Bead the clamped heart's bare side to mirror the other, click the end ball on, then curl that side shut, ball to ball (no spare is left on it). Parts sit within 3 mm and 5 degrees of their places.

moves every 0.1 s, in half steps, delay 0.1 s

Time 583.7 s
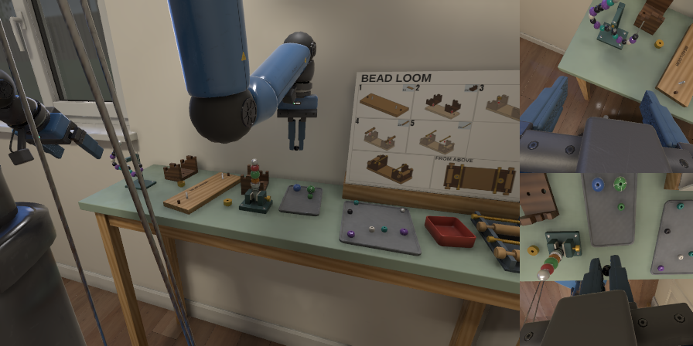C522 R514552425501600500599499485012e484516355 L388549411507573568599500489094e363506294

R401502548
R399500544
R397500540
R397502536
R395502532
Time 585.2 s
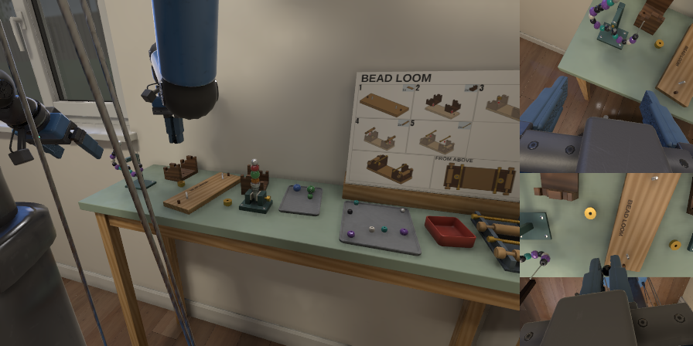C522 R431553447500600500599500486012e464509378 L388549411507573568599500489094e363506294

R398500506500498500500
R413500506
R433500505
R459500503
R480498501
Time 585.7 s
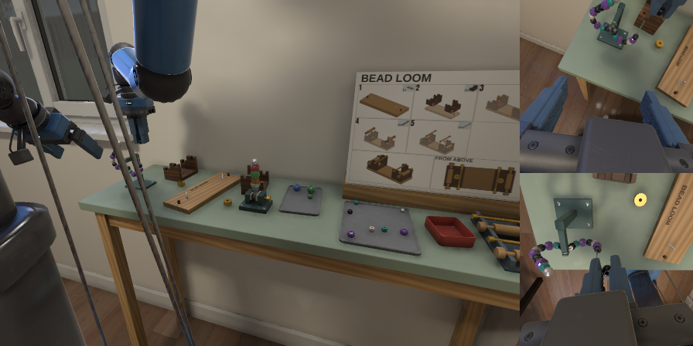C522 R407553449501600500599499487012e453503384 L388549411507573568599500489094e363506294

R493498499
hold
hold
hold
R502512499
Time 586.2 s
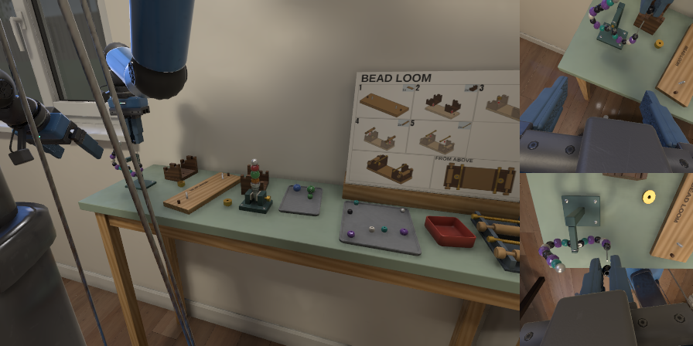C522 R406553449500600500599500487012e452503384 L388549411507573568599500489094e363506294

R501524497
R501524497
R500518500
R500520500
R500522500
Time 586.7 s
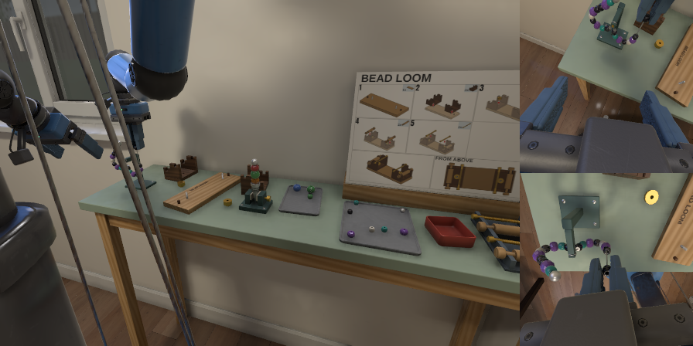C522 R406558448500600500599500487012e453503384 L388549411507573568599500489094e363506294

R500534500
R500542500
R502536499
R502522499
R500512500
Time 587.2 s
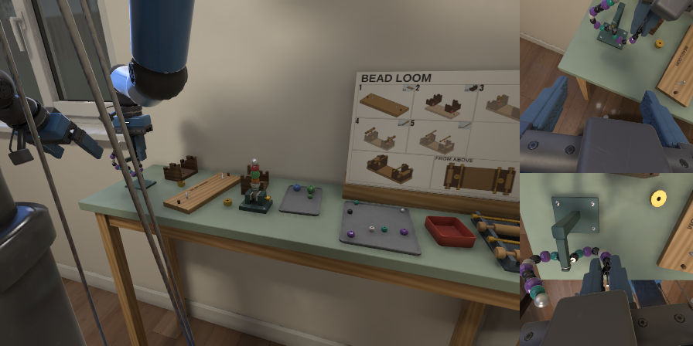C522 R406568448501600500599499487012e453503384 L388549411507573568599500489094e363506294

hold
R499498498
hold
hold
R500500500500500500513
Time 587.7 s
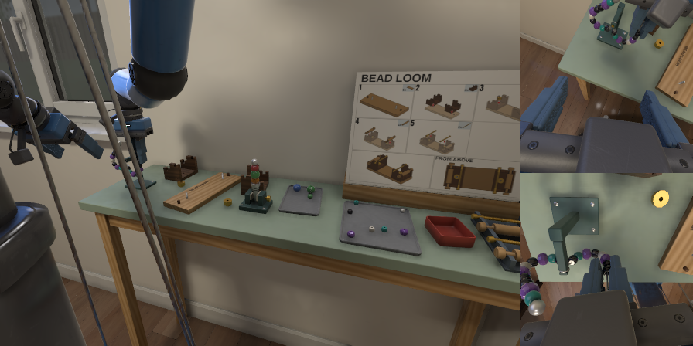C522 R406568448500600500599500487012e453503384 L388549411507573568599500489094e363506294

hold
hold
hold
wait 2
R500498500
R500492500
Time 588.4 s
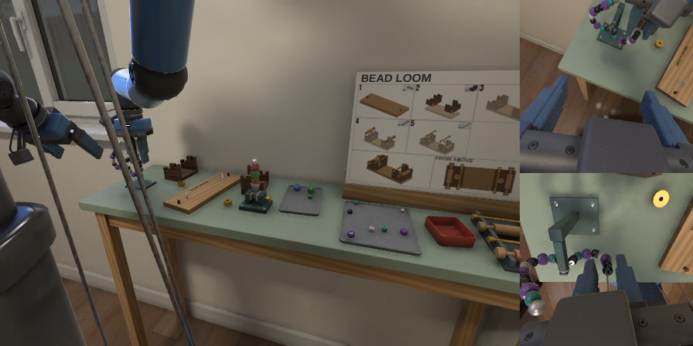C522 R406568448500600500599500487025e453503384 L388549411507573568599500489094e363506294

R500482500
R500458500
R506438499
R531438500
R561452501
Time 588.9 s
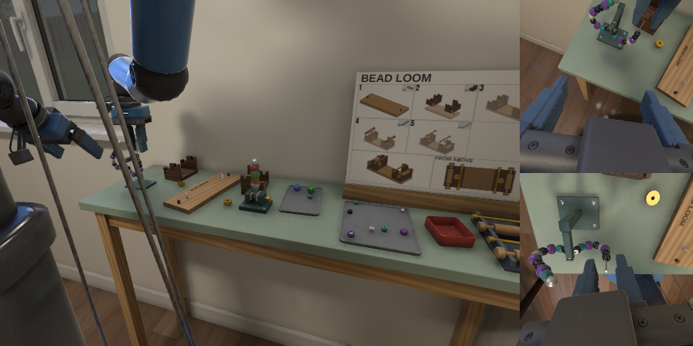C522 R408556448500600500599500487025e454504383 L388549411507573568599500489094e363506294

R586472502
R601490501
R606500502498502501500
R606500502
R604498502
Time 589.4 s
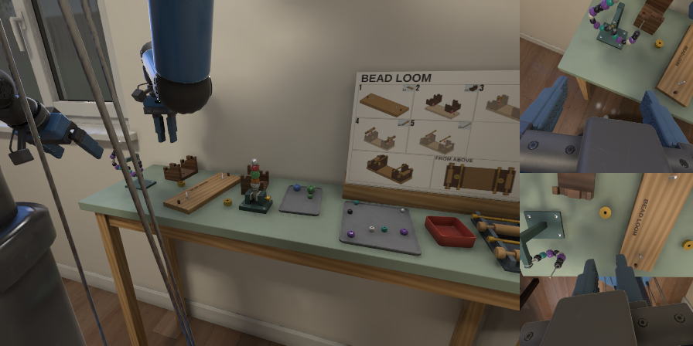C522 R435553449499600500599501486025e467510377 L388549411507573568599500489094e363506294

R604500502
R604500502
R605500499
R606498496
R606500492501502497500
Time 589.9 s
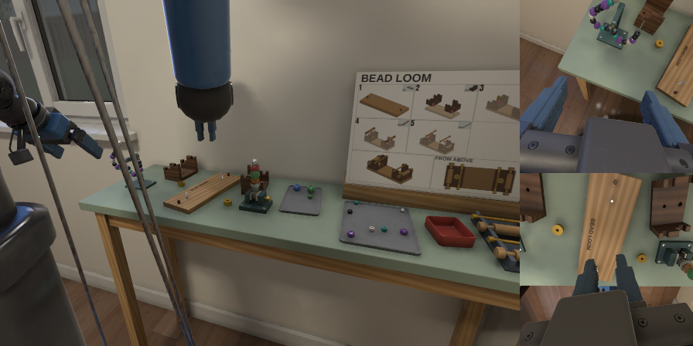C522 R465552449499600499599501486025e477512372 L388549411507573568599500489094e363506293

R603500486
R600498481
R599498475
R599500466
R596500459
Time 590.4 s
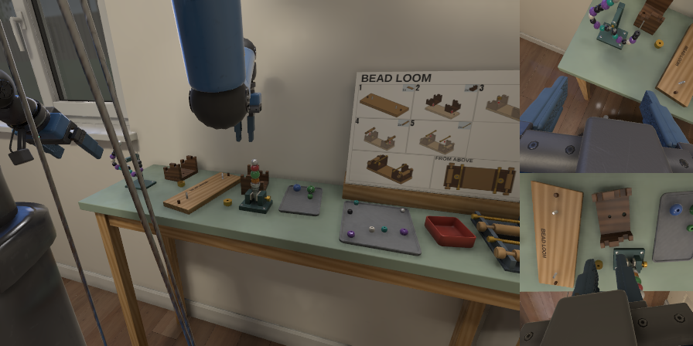C522 R496552441500600500599500485025e483514366 L388549411507573568599500489094e363506293

R592500452
R586500443
R581500435500502500500
R573500427
R567500419
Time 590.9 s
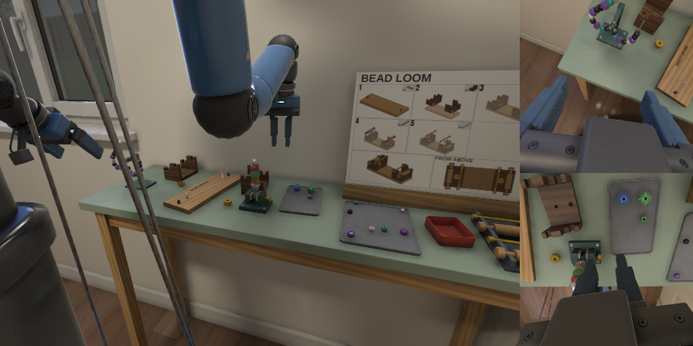C522 R516552426499600500599501484025e485516356 L388549411507573568599500489094e363506294

R562502415
R557502413
R554500412
R556502411
R556510411
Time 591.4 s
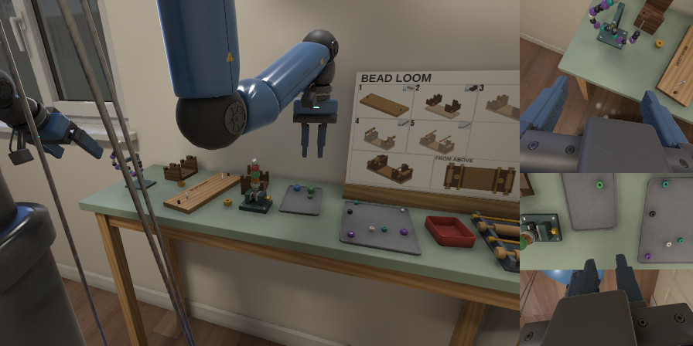C522 R533553402499600501599501484025e481516346 L388549411507573568599500489094e363506294

R554524415499502498500
R551546427
R545566442
R537584461
R528594479
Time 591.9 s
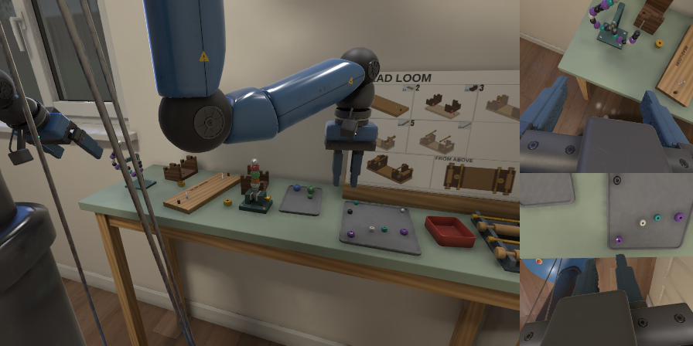C522 R545567384499600501599501483025e477516343 L388549411507573568599500489094e363506294

R521586487
R514570493
R508544498499500498500
R504522500
hold
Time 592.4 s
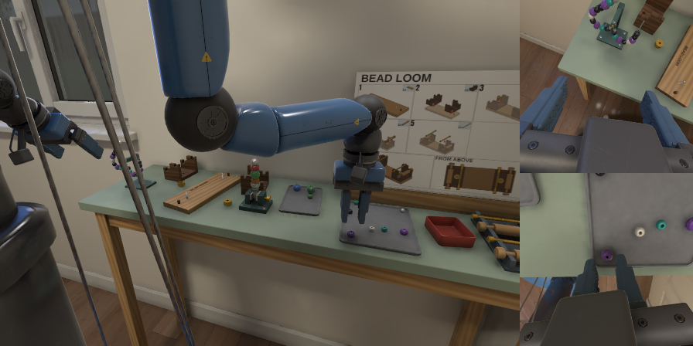C522 R549583382500600500599500483025e479516345 L388549411507573568599500489094e363506294

hold
hold
R498512501
R498524501
R500526500
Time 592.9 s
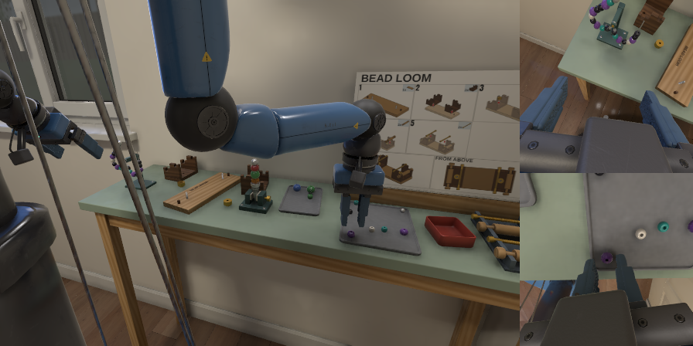C522 R549586382500600500599500483025e479516345 L388549411507573568599500489094e363506294

R500524500
R500522500
R501518502
hold
R500502500
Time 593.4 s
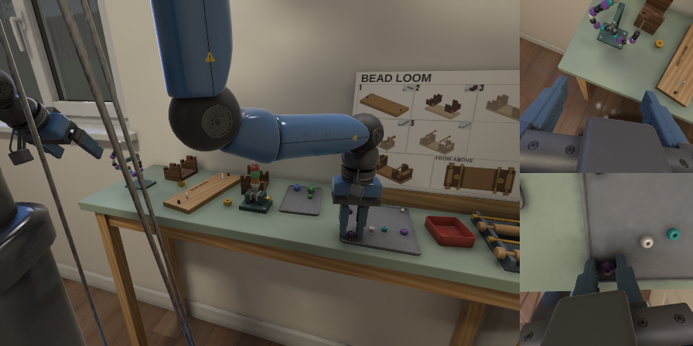C522 R549592382500600500599500483025e480516345 L388549411507573568599500489094e363506294

R500500500500500500475
hold
hold
hold
hold
hold
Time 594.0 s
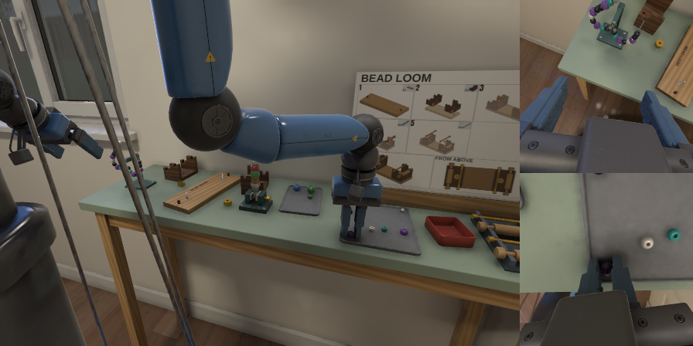C522 R549592382500600500599500483017e480516345 L388549411507573568599500489094e363506294

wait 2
R500494500
R500484500
R496462500
R492438502
R487418506
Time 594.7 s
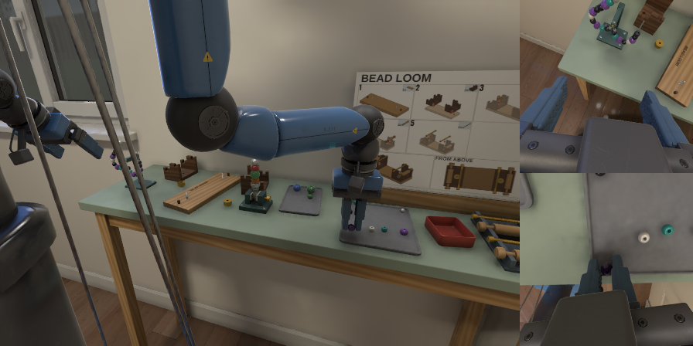C522 R548581382500600500599500483017e478516344 L388549411507573568599500489094e363506294

R484404508
R479400515
R472404525
R461420542
R450438561
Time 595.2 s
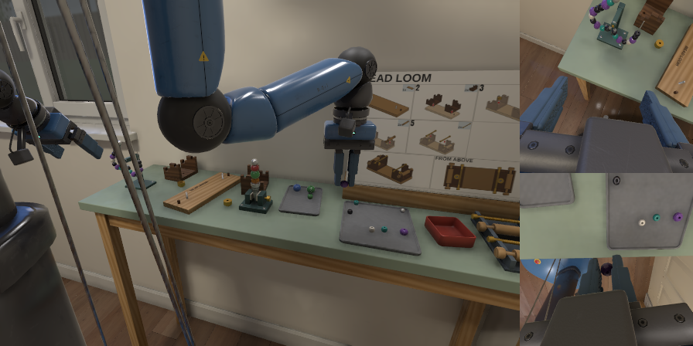C522 R541558388500600500599499483017e477516343 L388549411507573568599500489094e363506294

R443462578
R440482586
R438494590
R437498588501498502500
R434500587
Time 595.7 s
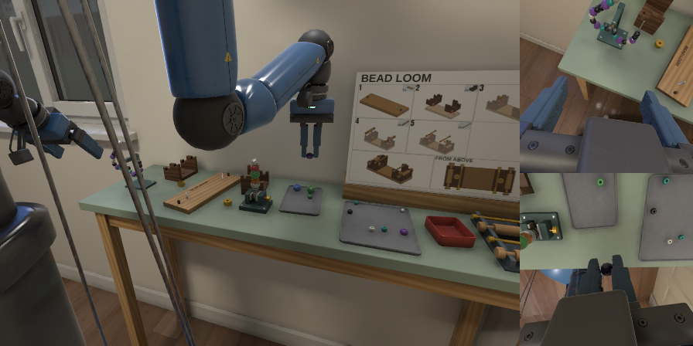C522 R525552411500600499599499484017e482516348 L388549411507573568599500489094e363506294

R430500584
R422500577
R415500567
R408498557
R403500551
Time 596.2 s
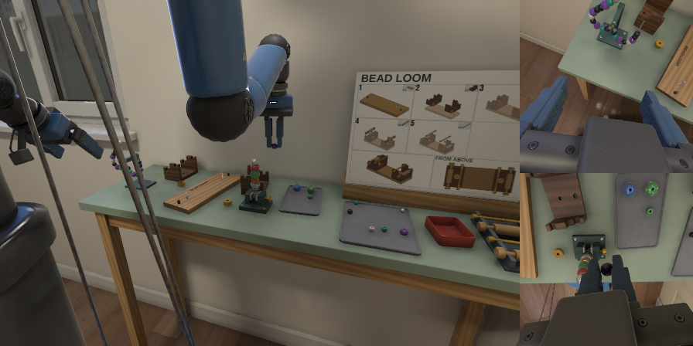C522 R503552431500600499599499484017e483516356 L388549411507573568599500489094e363506294

R400500546
R398500538
R396500534
R394502529501498502500
R394502524
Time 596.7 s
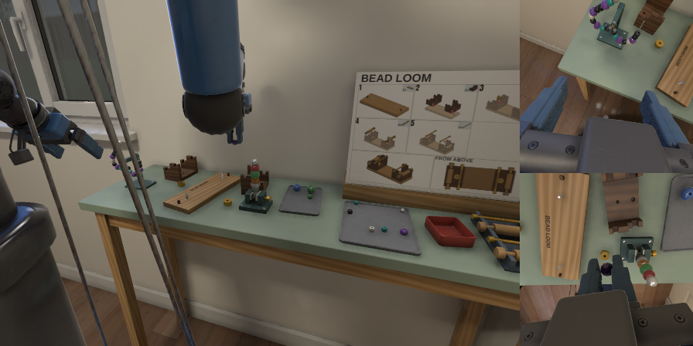C522 R475552441500600500599500485017e479514364 L388549411507573568599500489094e363506294

R393500523
R392500521
R392502516
R393502514498498501500
R393500514
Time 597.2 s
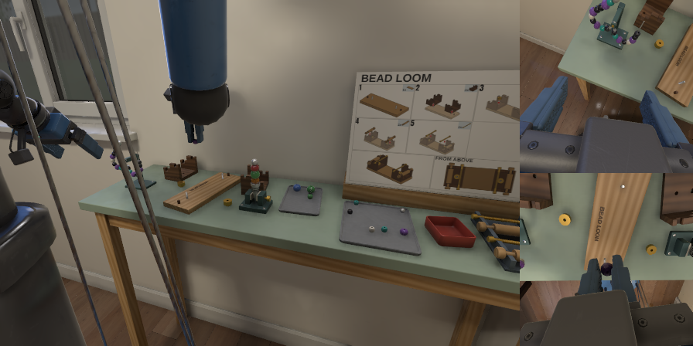C522 R445552446501600499599499486017e471512373 L388549411507573568599500489094e363506294

R392500512
R392500507
R394500506
R400500506
R414498503
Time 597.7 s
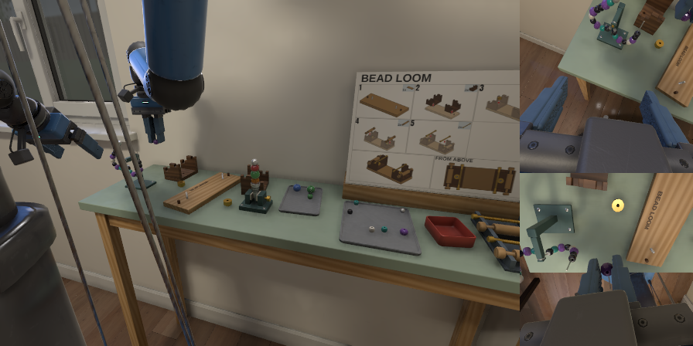C522 R416553448501600499599499486017e458506382 L388549411507573568599500489094e363506294

R432498503501498502500
R458500501
R480500501
hold
R500498500
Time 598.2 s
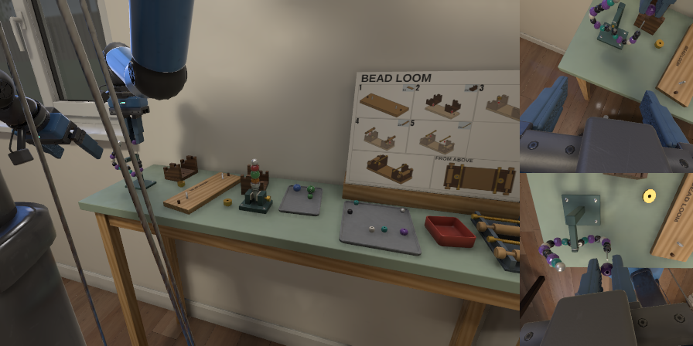C522 R406553448500600500599500487017e452503384 L388549411507573568599500489094e363506294

hold
hold
R500512500
R501524497
R501524497
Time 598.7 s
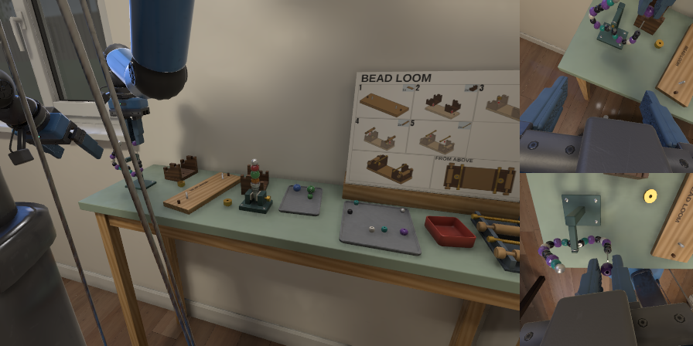C522 R406555448500600499599500487017e453503384 L388549411507573568599500489094e363506294

R500522500
R500526500
R500530500
R502530499
R500526500
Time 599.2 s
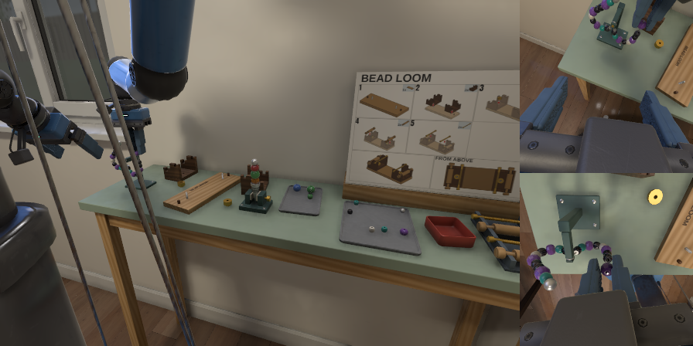C522 R406563448500600500599500487017e453503384 L388549411507573568599500489094e363506294

R500516500
hold
hold
R501498497500500500510
R501498497500500500508
R500500500
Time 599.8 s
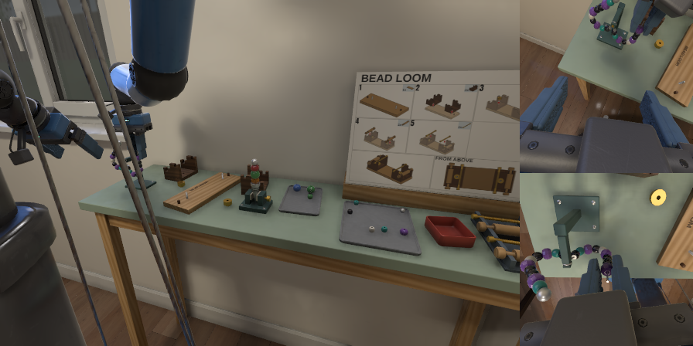C522 R406565448500600500599500487017e453503384 L388549411507573568599500489094e363506294

hold
hold
hold
R500498500
R500490500
R500480500
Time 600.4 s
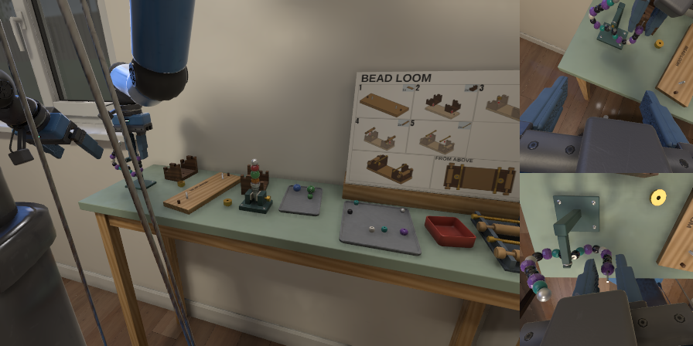C522 R406563448500600500599500487025e453503384 L388549411507573568599500489094e363506294

R504458498
R513438498500502500500
R548450498500506500500
R587476494500510500496
R606492492500512500500
